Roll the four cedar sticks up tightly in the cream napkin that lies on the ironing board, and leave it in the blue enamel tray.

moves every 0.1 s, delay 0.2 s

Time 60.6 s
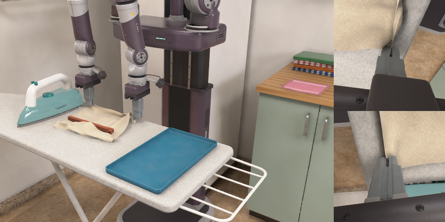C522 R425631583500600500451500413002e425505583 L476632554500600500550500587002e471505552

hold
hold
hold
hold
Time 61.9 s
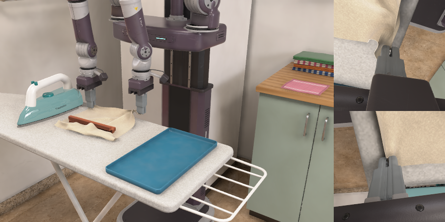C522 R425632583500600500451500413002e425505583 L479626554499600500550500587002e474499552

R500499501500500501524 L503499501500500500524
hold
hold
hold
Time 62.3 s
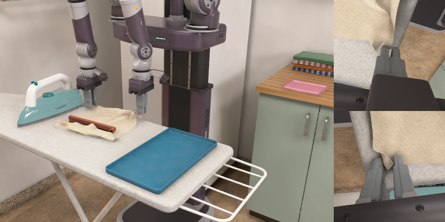C522 R425632584500600500451500413026e425505583 L479626554499600500550500587026e474499552

L500499501
R500491500 L500492500
R500479500 L499482499
R500470498 L494480490
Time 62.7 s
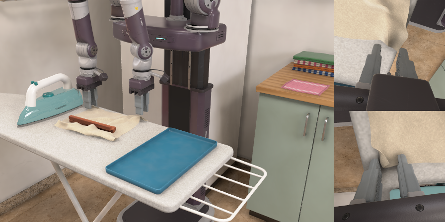C522 R425629583500600500451500413026e425504583 L479624554499600500550500587026e475498552

R499467495 L488485478
R492476481 L480493465
R482488463 L475498456
R475497450 L472501453
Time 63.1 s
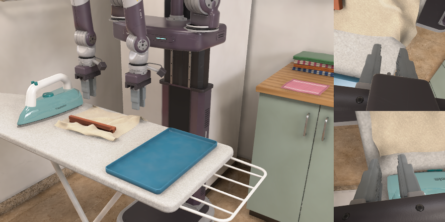C522 R423618578499600499451499413026e427492586 L473619544500600500550500587026e478491549

R472500446 L472501454
R474502450 L476502460
R478503457 L482503467
R483504466 L486505475
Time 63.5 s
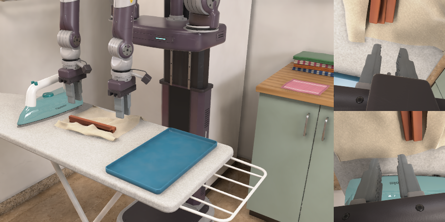C522 R412619559500600500451500413026e424496581 L462620527500600501550499587026e479495541

R487507473 L488506479
R492506483 L493505487
L497502494
hold
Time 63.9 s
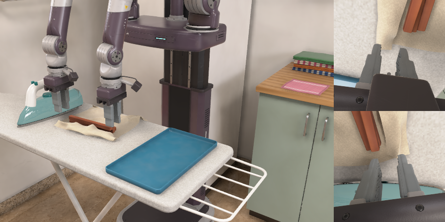C522 R406621547500600501451500413026e422503577 L457622518500600500550500587026e478501537

R501499502
hold
hold
R498509499 L503509502
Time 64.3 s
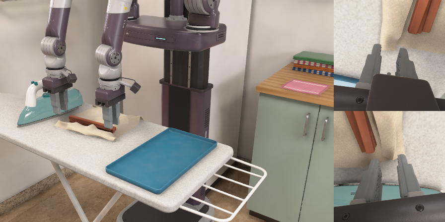C522 R406621547499600500451500413026e422503577 L457622518500600500550500587026e478501537

R496518499 L505518504
R497519499 L504520503
R499516500 L502516501
R501515501 L502515501
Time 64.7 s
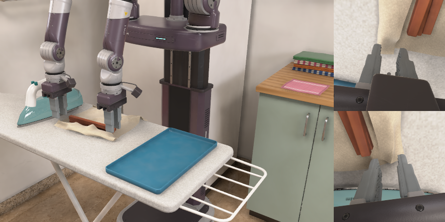C522 R404627546500600500451500413026e421509576 L458628518500600500550500587026e477506536

R501514501 L501514501500499500500
R501508501 L501508501
L500502501500500500500
hold
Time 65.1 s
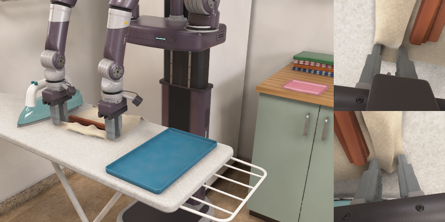C522 R404633546500600500451500413026e421514575 L458634518500600500549500587026e477511535

hold
R501499501500500500490 L501499501500500500474
R501499501500500500490
R500499501500500500492
R500499501500500500492
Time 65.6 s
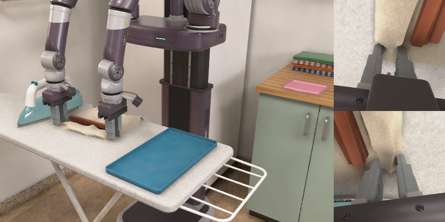C522 R404633546500600500451500413016e421514575 L458634518500600500549500587002e476511535

R501500500500500500495
hold
R501499501
hold
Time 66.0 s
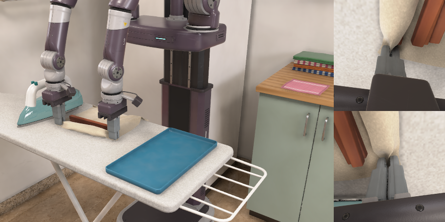C522 R404633546500600500451500413002e421514575 L458634518500600500549500587002e476511535

hold
hold
R498495497 L499495497
R496490493 L497491492
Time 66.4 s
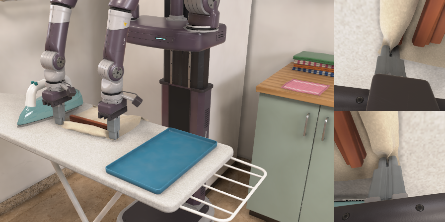C522 R404633546500600500451500413002e420514575 L458634518500600500549500587002e476511535

R494490491 L496490489
R493493489 L495493488
R492498488 L495498487
R492502488 L495502487
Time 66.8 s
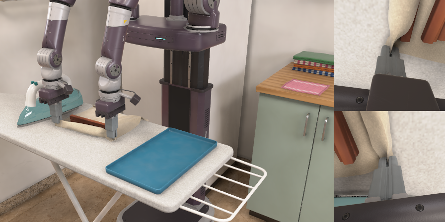C522 R402630542500600500451500413002e420514575 L456631514500600501549500587001e477510534

R493506489 L495506488
R495508491 L495508491
R498506495 L497506495
hold
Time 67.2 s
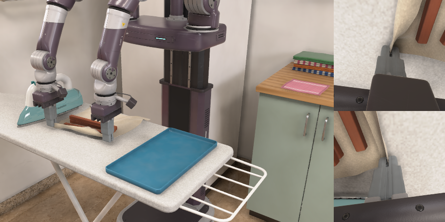C522 R398633537500600500451500413002e419519574 L453634509500600501549499587001e477514532

hold
hold
R500499501
hold
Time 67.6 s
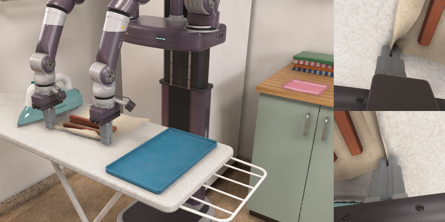C522 R398633537500600500451500413002e419519574 L453634509500600500549500587001e477515532

hold
hold
hold
R501499501500501500528 L501499501499500500526
hold
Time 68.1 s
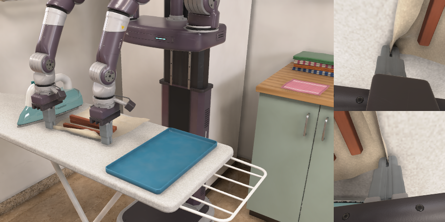C522 R398633537500600500451500413002e419520574 L453634509500600500549500587001e477515532

L501499501500500500500
hold
hold
R498499496 L498499496
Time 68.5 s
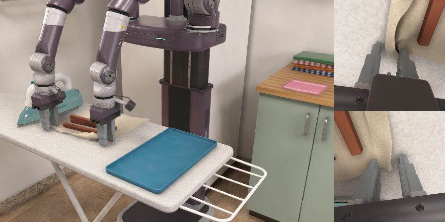C522 R398633537500600500450500413030e419520574 L453634509500600500549500587027e477515532

R494499489 L494499489
R491497484 L491498484
R491494483 L491495483
R494483488 L493484488
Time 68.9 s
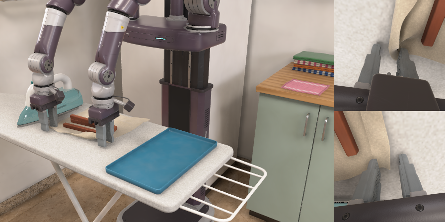C522 R396633533500600500450500413030e418523573 L451634505500600500549500587027e477517531

R498468496 L496470496
R505459511 L494468512
R513459529 L489476531
R521466544500501500500 L484485545
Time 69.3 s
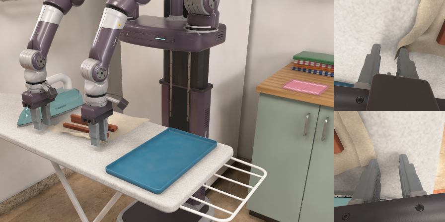C522 R394624530500600500450500413030e419514574 L448626501500600500549500587027e478510532

R529478552500503499500 L482490550500499500500
R535488555501504499500 L481493551
R539495555501505500500 L481494551501499500500
R541499555501506500500 L484495547
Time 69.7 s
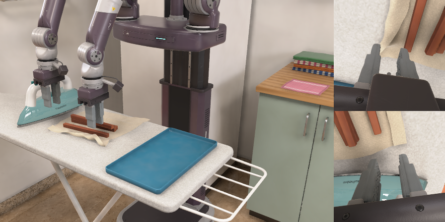C522 R404612548500600499448499415030e424494582 L442620520500600499548501588027e471503544

R541500555501507499500 L486495540
R536500550501506499500 L491497527
R529500539501504500500 L496498512
R519500525501502500500
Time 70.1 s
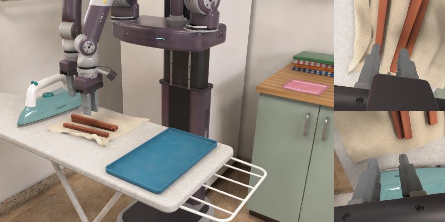C522 R421612570500600499440499420030e430486587 L435618538500600499548500588027e467500554

R509500511
R503500503
hold
L501500501500500500522
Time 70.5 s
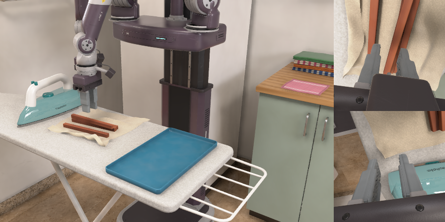C522 R427612578500600499438499421030e432486588 L435618539500600500548500588027e467500555

L504502492
L507505478
L510509465
L512512456500501501500
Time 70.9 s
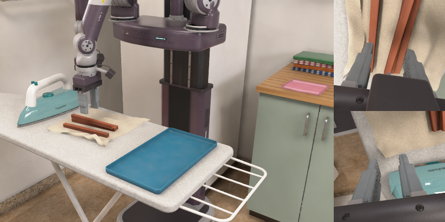C522 R427612578500600499438500421030e432486588 L435619537501600500548500588049e468502552

L512513456
L511513461499501500500
L508516473499501500500
L504519488
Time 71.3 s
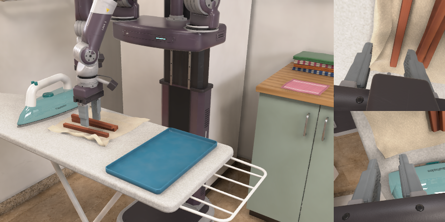C522 R427612578500600500438500421030e432486588 L439624519500600501549499587049e471509541

L500520496
L497518497
L492512494
L486505490
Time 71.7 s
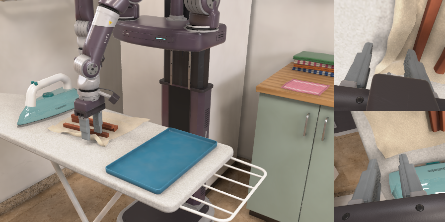C522 R427612578500600500438500421030e432486588 L440632514500600501549499587049e471518538

L481500490
L479499492
L477499498
L475499505
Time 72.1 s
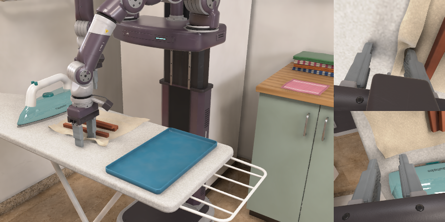C522 R427612578500600500438500421030e432486588 L434634510500600501549499587050e470525538

L474499509
L474499509
L474499508
L475499506
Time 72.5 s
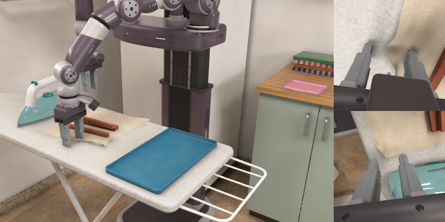C522 R427612578500600500438500421030e432486588 L423634511500600500549500587049e466533542

L480494504
L490491502
hold
hold
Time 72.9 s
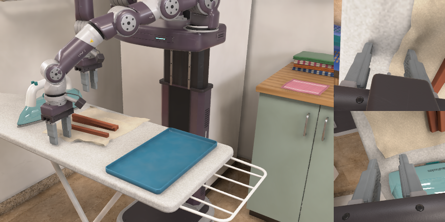C522 R427612578500600500438500421030e432485588 L413633513500600500549500587049e465542545

hold
hold
hold
hold
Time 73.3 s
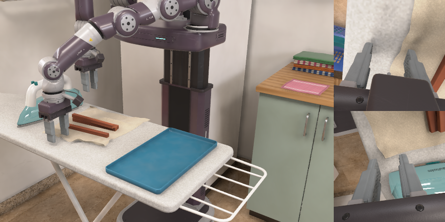C522 R427612578500600500438500421030e432486588 L413632513500600500549500587049e465541545

L502498501
hold
hold
hold
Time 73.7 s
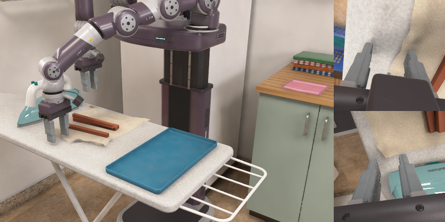C522 R427612578500600500438500421030e432486588 L413632513500600500549500587049e465541545

hold
hold
L504489506500500500480
L508479512
L513474519
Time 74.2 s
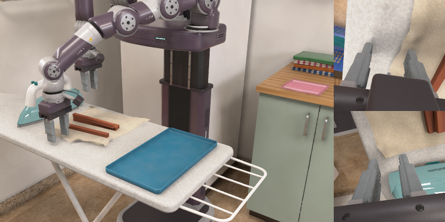C522 R427612578500600500438500421030e432486588 L413632514500600500549500587044e465538545

L519477526500501500500
L526483534
Re500499500 L532491539e500456513
Re500500501 L534496541501501499500e500464514
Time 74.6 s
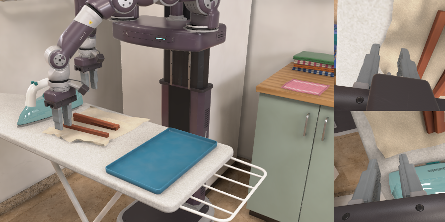C522 R427612578500600500438500421030e432486588 L420622524499600499550501587029e464515548

L533497540501502499500
L529498535
L524498528
L514498516
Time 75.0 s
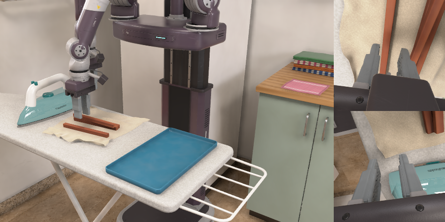C522 R427612578500600500438500421030e432486588 L432621538499600500551501586029e465502554

L506499506
hold
hold
L501499501500501500500
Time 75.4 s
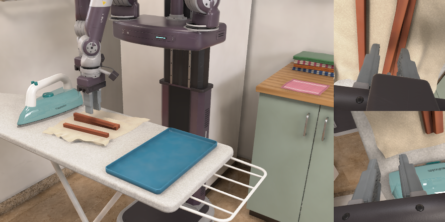C522 R427612578500600500438500421030e432486588 L437621543500600500551500586029e465500556

hold
hold
hold
hold
